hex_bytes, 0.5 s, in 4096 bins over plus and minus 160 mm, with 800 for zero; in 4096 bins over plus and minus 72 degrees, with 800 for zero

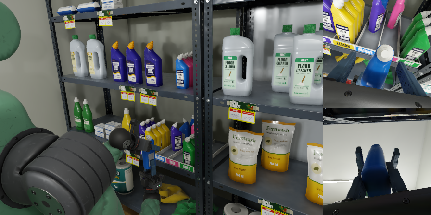R -88 576 1083, 1 -100 0, -63 0 77, 36. L -81 513 1094, 49 51 70, 82 0 -57, 77. Base. Camera 642, -2 29 96, 100 6 0

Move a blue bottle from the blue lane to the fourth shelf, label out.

8018028007F97FAE4EC298158167EF7A68788324CD800800800
